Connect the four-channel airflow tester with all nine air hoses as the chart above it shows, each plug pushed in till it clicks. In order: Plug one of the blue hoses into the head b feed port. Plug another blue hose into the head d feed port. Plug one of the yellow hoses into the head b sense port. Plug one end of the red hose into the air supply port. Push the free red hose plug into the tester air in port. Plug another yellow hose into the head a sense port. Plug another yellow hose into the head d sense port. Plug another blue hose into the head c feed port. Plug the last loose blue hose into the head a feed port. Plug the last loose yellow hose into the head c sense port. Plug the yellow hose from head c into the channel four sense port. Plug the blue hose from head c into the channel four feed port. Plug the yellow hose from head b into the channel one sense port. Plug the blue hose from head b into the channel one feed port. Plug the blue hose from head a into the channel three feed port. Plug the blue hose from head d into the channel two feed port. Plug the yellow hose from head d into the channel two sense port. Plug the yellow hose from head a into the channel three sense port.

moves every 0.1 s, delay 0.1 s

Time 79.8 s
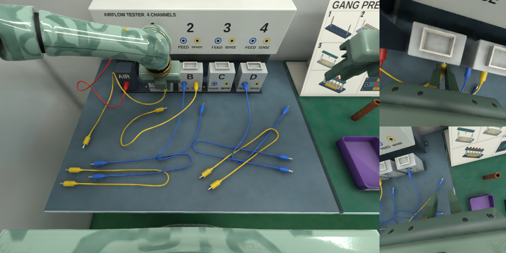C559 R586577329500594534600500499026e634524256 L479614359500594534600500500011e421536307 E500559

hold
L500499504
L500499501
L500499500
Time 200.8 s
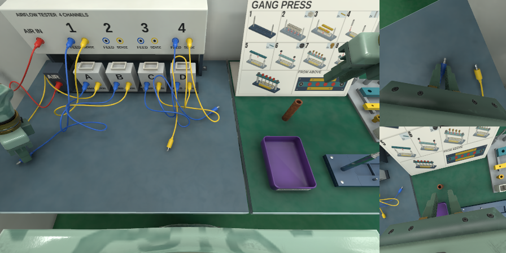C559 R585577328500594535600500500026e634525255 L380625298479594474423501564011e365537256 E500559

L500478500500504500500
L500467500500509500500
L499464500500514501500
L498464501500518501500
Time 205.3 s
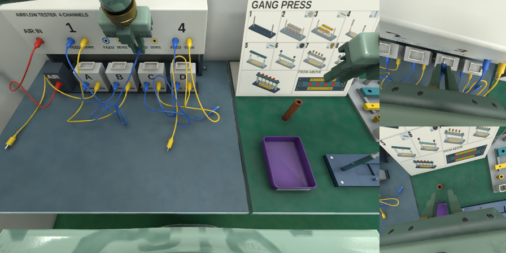C559 R585577328500594535600500500026e634525255 L464583365500594534600500500012e407522301 E500559

L499499510505500500500
L499499508
L500499508
L500499508
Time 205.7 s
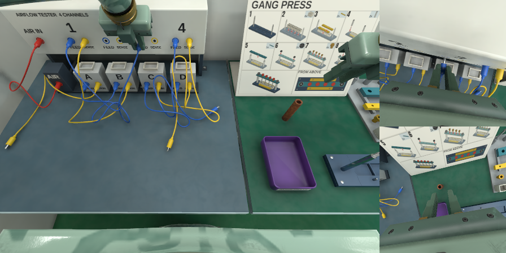C559 R585577328500594535600500500026e634525255 L463583369500592540600500500012e408523301 E500559

L500500509
L500499510
L500499510
L500499510
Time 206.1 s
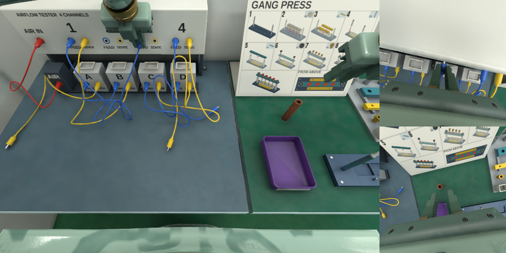C559 R585577328500594535600500500026e634525255 L463583372500592539600500500012e410524303 E500559

L500499508
L500499506
L500499503
L500499501
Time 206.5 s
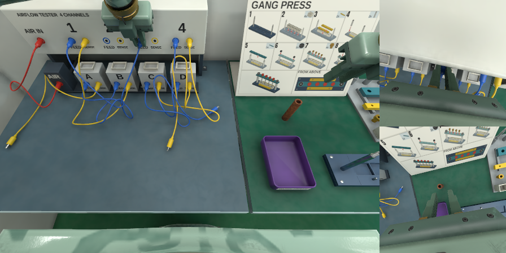C559 R585577328500594535600500500026e634525256 L463583373500592538600500500012e411524303 E500559

L500499500
hold
hold
L500499501501500500514
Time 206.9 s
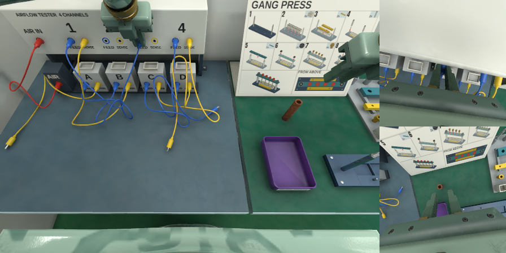C559 R585577328500594535600500500026e634525255 L463583372500592540600500500012e410524302 E500559

hold
hold
hold
L500493494
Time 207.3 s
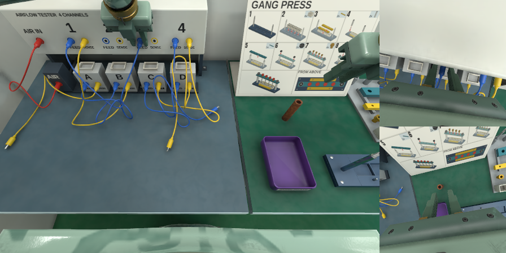C559 R585577328500594535600500500026e634525255 L463583373500592540600500500026e410524302 E500559

L500481486
L501476472500504500500
L502480457499511500500
L509488450498515500500
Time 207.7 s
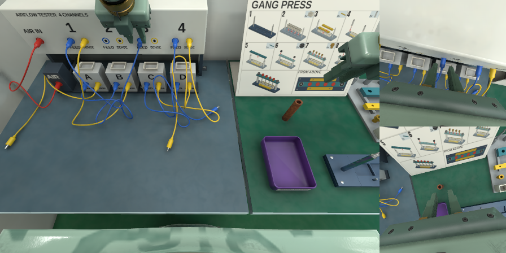C559 R585577328500594535600500500026e634525255 L463577366500591540600500498026e406519300 E500559

L522495453498515500500
L536500462498516500500
L547503474498516500500
L554505482498516500500
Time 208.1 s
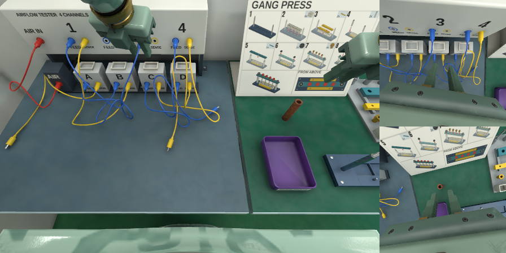C559 R585577328500594535600500500026e634525255 L472574347509592538597500476026e402516297 E500559

L556506486498516500500
L556506487498516500500
L555506487499515500500
L554508487499516500500e542510512
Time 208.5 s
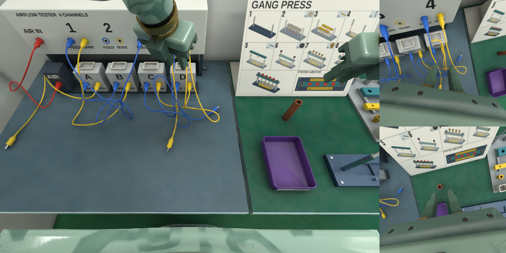C559 R585577328500594535600500500026e634525255 L496576341517593532588500453026e417517304 E500559

L553511488499516500500
L543522490499515500500
L527539493500516500500
L513538496500513500500
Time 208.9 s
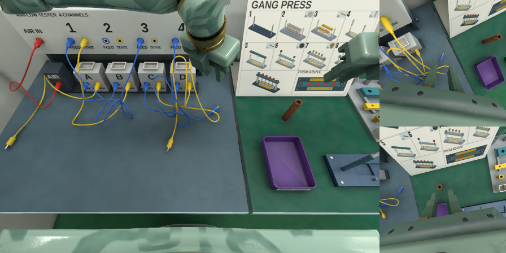C559 R585577328500594535600500500026e634525255 L519585335523594525573500432026e437525308 E500559

L504520498
hold
hold
hold
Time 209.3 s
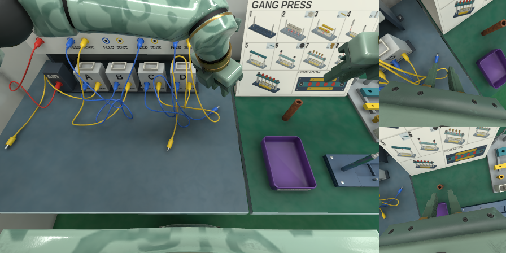C559 R585577328500594535600500500026e634525255 L521593335525594523567500426026e438528309 E500559

hold
hold
L499499501
hold
hold
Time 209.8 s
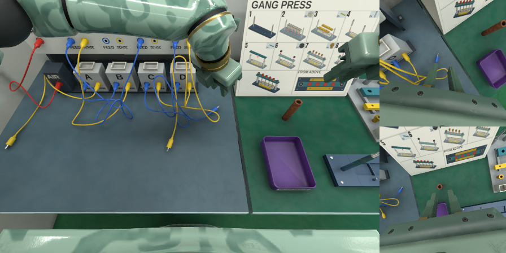C559 R585577328500594535600500500026e634525255 L521593335525594523568500426026e437528309 E500559

hold
L501500507500500500497
L501500515
L501502516500501500500
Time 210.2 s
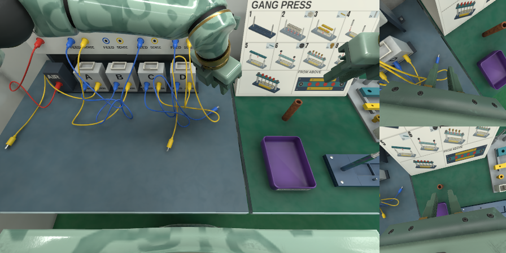C559 R585577328500594535600500500026e634525255 L521593338525594523567500426023e438528309 E500559

L501505514
L501511508
L501515502
L500517499
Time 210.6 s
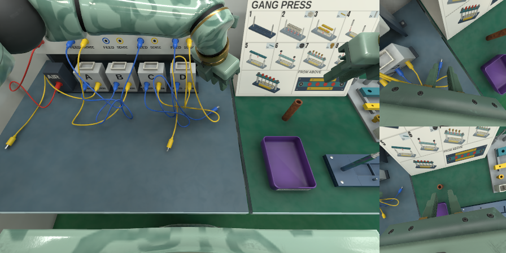C559 R585577328500594535600500500026e634525255 L522596342525594522567500426023e440530309 E500559

L499518499
L499518500
L500517500500501499500
L500517499
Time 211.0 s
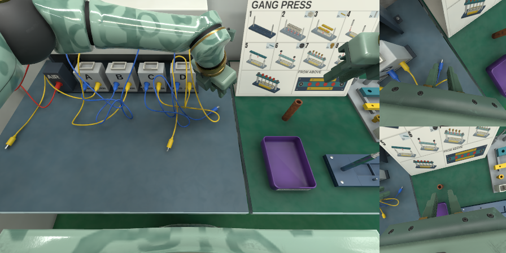C559 R585577328500594535600500500026e634525255 L522605342525594522566500425023e441536309 E500559

L500517499
L500518499
L500517500
L500517499
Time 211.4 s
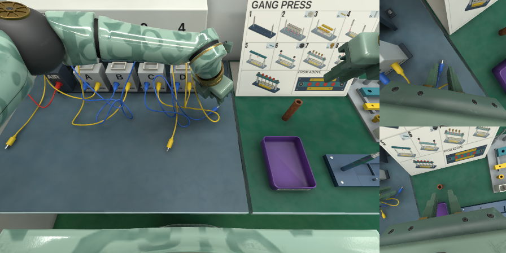C559 R585577328500594535600500500026e634525255 L522612342526594522566500425023e441540309 E500559

L500515499
L500513499
L499510499
L500506499
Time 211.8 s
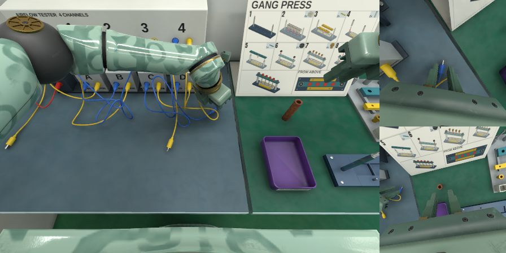C559 R585577328500594535600500500026e634525255 L522618342526594522566500425023e442544309 E500559

L500502500
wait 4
L500499499
hold
hold
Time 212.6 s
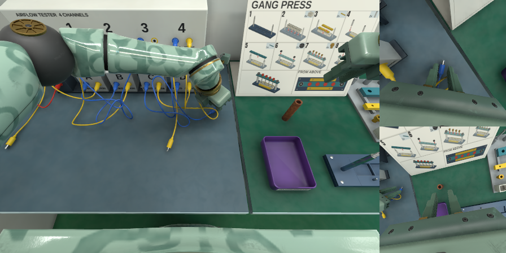C559 R585577328500594535600500500026e634525255 L522619342526594522566500425023e442545308 E500559

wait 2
L499506498e499507499
L498512497e500511499
L498512498e500509499
L498509498
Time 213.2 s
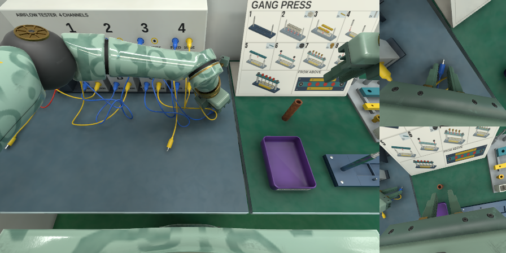C559 R585577328500594535600500500026e634525255 L521622342526594522566500425023e442547308 E500559

L499505498
hold
hold
hold
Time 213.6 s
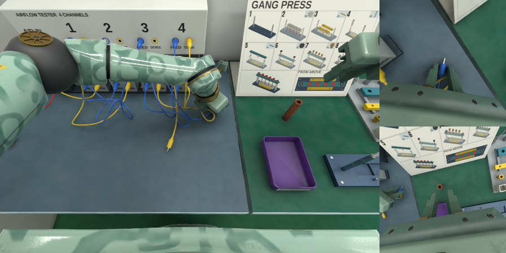C559 R585577328500594535600500500026e634525255 L521625341526594522566500425023e442549308 E500559

L500499500500500500477
hold
hold
hold
L506498498
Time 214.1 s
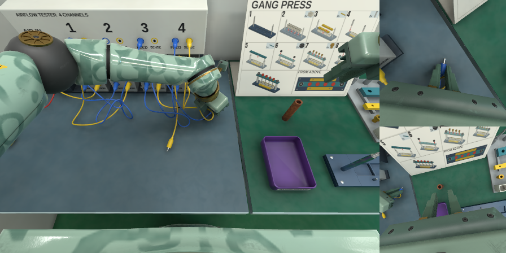C559 R585577328500594535600500500026e634525255 L521625341526594522566500425012e442549308 E500559

L518496496
L526495487
L527494472
L518493461
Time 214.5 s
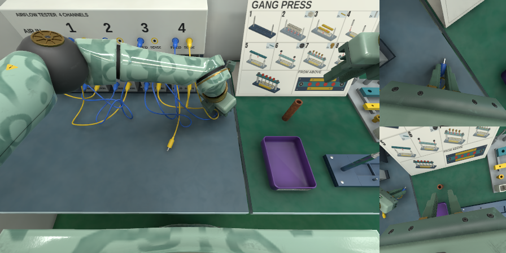C559 R585577328500594535600500500026e634525255 L528624339526594522566500425012e448549307 E500559

L505492455
L491490454e488493502
L479488458
L471483464
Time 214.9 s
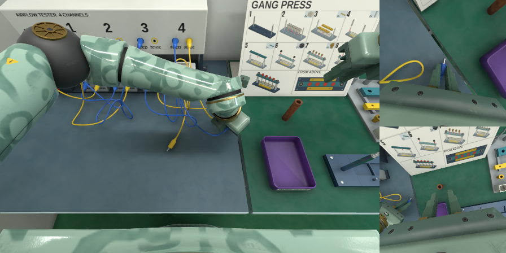C559 R585577328500594535600500500026e634525255 L530621321526594523566500425012e448546308 E500559

L468477472
L467469481
L467463491
L469460497
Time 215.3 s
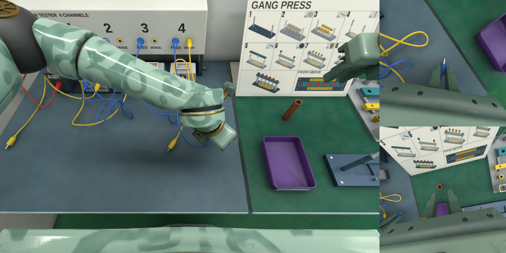C559 R585578328500594535600500500026e634525255 L518611308526594523566500425012e436538309 E500559

L470460500
L475461502500499501500
L483464504500497501500
L481469511500494501500e479484492
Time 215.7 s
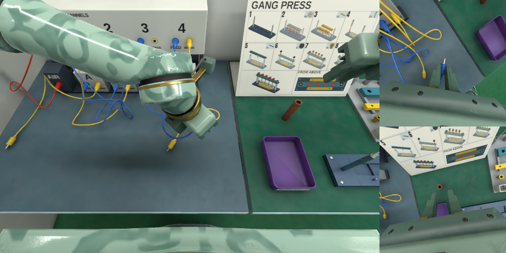C559 R585578328500594535600500500026e634525255 L505594308526594523567500425012e422525306 E500559

L470477521500490500500
L459485527499487500500
L455491528500486500500
L455494529500485501500
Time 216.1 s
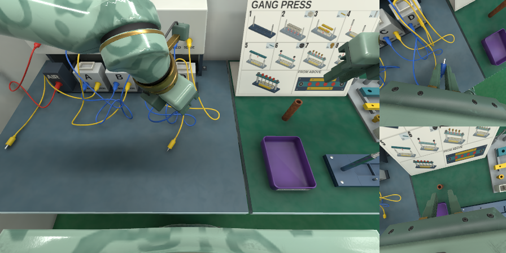C559 R585577328500594535600500500026e634525255 L493584315523594526576499435012e409520301 E500559

L456494528500486501500
L456494528500486501500
L455495528501486501500
L455495528501485501500
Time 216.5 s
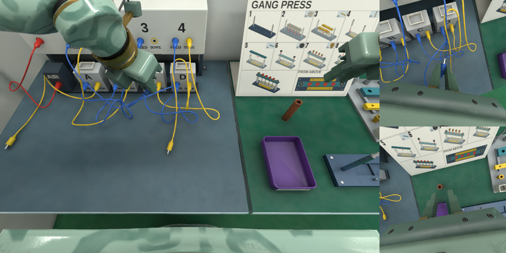C559 R585577328500594535600500500026e634525255 L471581329515594530589500455012e393519291 E500559

L456494528500486500500
L456494529500486500500
L457495528500486501500
L458497531500485501500
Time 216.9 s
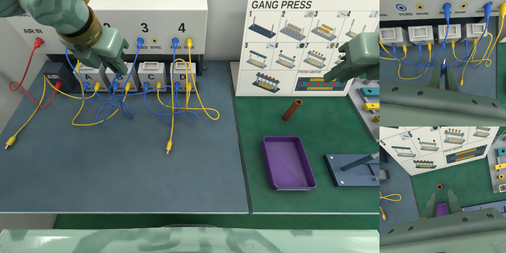C559 R585577328500594535600500500026e634525255 L455579340510594532596499472012e387520286 E500559

L462500535501486501500
L472507539501487501500
L485514543500489501500
L494514536500492500500
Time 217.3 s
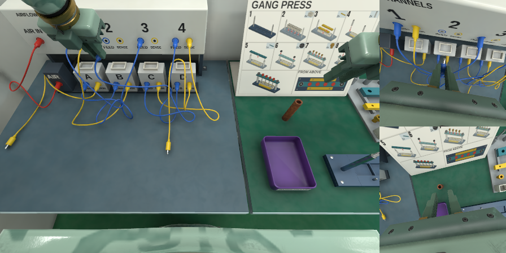C559 R585577328500594535600500500026e634525255 L439579355503594533600500493011e386521286 E500559

L499506517
hold
L501499499
hold
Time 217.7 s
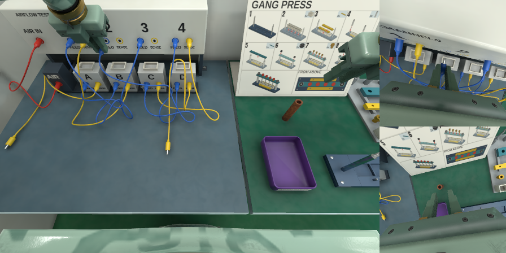C559 R585577328500594535600500500026e634525255 L437583365500594533600500500011e391523291 E500559

hold
hold
L501500499
L501500500
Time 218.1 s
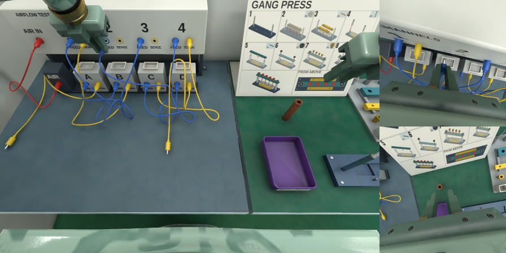C559 R585577328500594535600500500026e634525255 L437583365500594534600500500011e391523291 E500559

hold
hold
hold
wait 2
L500499505501500500500
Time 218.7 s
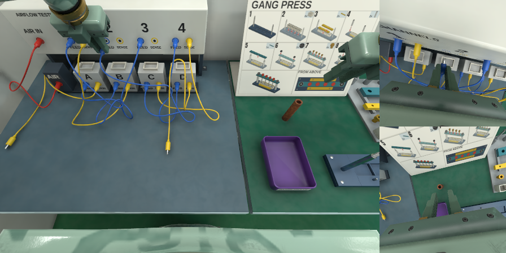C559 R585577328500594535600500500026e634525255 L437583365500594534600500500011e391523291 E500559

L500498510
L500498510
L500499508
L499500508501500500500
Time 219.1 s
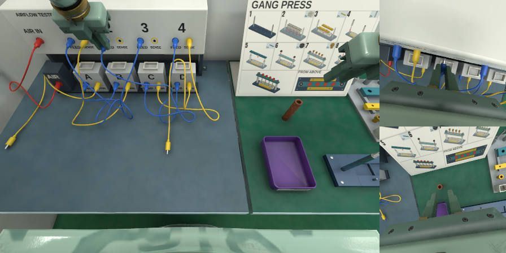C559 R585577328500594535600500500026e634525255 L437582369500594534600500500011e393524292 E500559

L500500509
L500499510
L501500511
L501500510
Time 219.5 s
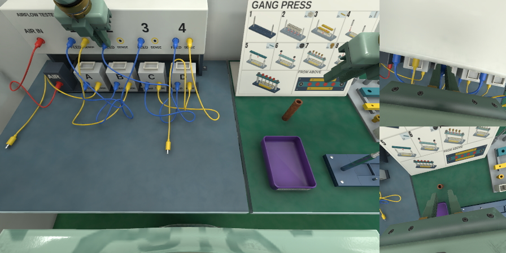C559 R585577328500594535600500500026e634525255 L437582372500594534600500500011e395524295 E500559

L500500511
hold
hold
L501500504
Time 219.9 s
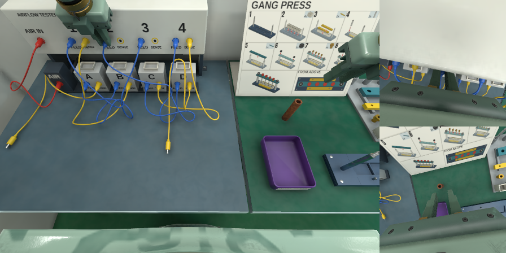C559 R585577328500594535600500500026e634525256 L437582373500594533600500500011e397524296 E500559

L501500502
L501500502
L501500502
hold
hold
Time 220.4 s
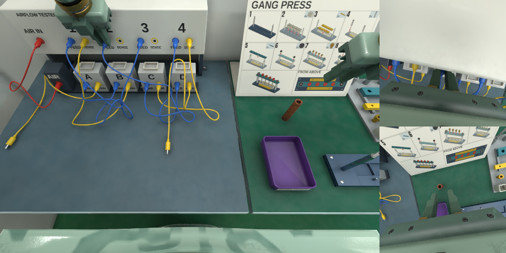C559 R585577328500594535600500500026e634525255 L437582373500594534600500500011e396524295 E500559

L501500502501501500514
hold
hold
hold
L500493495
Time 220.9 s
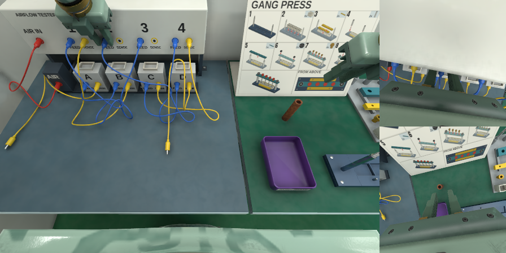C559 R585577328500594535600500500026e634525255 L437583373500594535600500499026e396524295 E500559

L500482488500499500500
L500478482500495500500
L499484480500488500500
L498491480499483500500
